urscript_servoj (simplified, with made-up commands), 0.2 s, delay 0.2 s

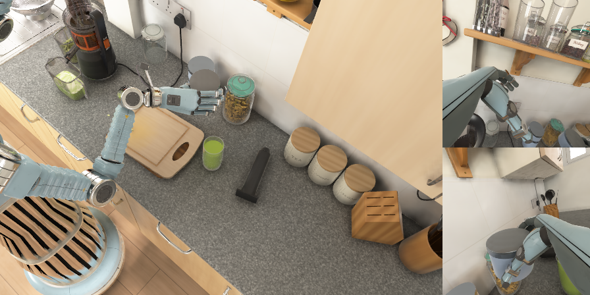R joints 24 16 -4 107 -33 -73 102, 631 -303 1157, 81 20 -55, 33 -93 14, 98, tips 16 27 127, 25 143 127, 6 140 127, -11 134 122, -27 138 106. L joints 62 33 4 103 53 -89 66, 593 82 1428, 4 -81 -58, -100 -4 -3, 108, tips 16 -23 126, 25 -155 127, 7 -155 127, -11 -156 122, -28 -156 103. Torso joints 538. Camera 52 -772 2094, 42 27 -87, 63 -77 7
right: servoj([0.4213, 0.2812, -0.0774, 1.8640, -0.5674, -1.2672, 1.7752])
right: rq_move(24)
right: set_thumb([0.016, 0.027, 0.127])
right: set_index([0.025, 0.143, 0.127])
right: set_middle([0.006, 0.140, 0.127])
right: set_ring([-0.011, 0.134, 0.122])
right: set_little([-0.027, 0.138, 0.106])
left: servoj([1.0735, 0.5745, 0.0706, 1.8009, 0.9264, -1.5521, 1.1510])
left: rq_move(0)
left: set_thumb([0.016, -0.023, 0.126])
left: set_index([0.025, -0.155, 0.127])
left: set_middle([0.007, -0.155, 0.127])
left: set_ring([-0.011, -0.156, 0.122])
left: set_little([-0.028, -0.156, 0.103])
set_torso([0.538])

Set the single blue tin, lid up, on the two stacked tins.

right: servoj([0.6324, 0.2239, -0.1823, 1.5435, -0.6263, -1.2050, 1.9129])
right: rq_move(60)
right: set_thumb([0.016, 0.035, 0.128])
right: set_index([0.025, 0.134, 0.128])
right: set_middle([0.006, 0.137, 0.127])
right: set_little([-0.028, 0.138, 0.106])
left: servoj([1.0743, 0.5747, 0.0712, 1.7999, 0.9281, -1.5525, 1.1504])
